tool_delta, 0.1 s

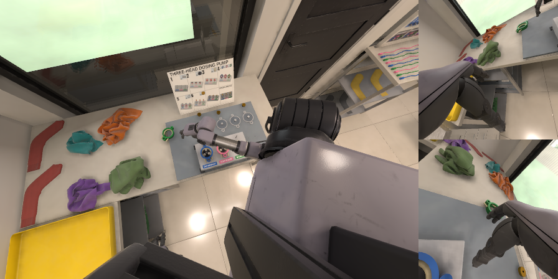R -113 830 287, 0 100 -1, -98 1 19, 91, tips 15 -6 125, 25 100 126, 5 99 125, -11 40 66, -27 37 59. L -164 709 -249, 0 100 -1, 78 0 -63, 96, tips 15 12 123, 26 -105 124, 5 -106 125, -16 -106 122, -40 -102 103. Base. Camera 1732, 0 95 31, 100 0 0

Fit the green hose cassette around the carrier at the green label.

R493551512500500499499t500500500i500500500m500500500r500500500l500500499 L500500500500500500500 B500500500
